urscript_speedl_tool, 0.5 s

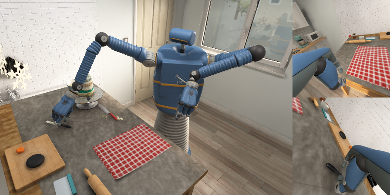R -616 928 1142, -34 94 4, -30 -7 -95, 21, tips 30 42 176, 31 108 178, 11 70 120, -18 65 107. L 262 767 1079, -26 96 -3, 11 6 99, 10, tips 26 -50 198, 29 -100 200, 11 -70 120, -18 -65 107. Camera 960, 2 50 86, 100 -5 0

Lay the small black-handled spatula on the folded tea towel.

speedl(in_tool([0.014, -0.003, 0.035, 0.01, -0.01, 0.00]), a=5) # right
rq_move(220) # right
set_thumb([0.000, 0.000, 0.000]) # right
set_index([0.000, 0.000, 0.000]) # right
set_middle([0.000, 0.000, 0.000]) # right
set_ring([0.000, 0.000, 0.000]) # right
speedl(in_tool([0.000, 0.000, 0.000, 0.00, 0.00, 0.00]), a=5) # left
rq_move(238) # left
set_thumb([0.000, 0.000, 0.000]) # left
set_index([0.000, 0.000, 0.000]) # left
set_middle([0.000, 0.000, 0.000]) # left
set_ring([0.000, 0.000, 0.000]) # left
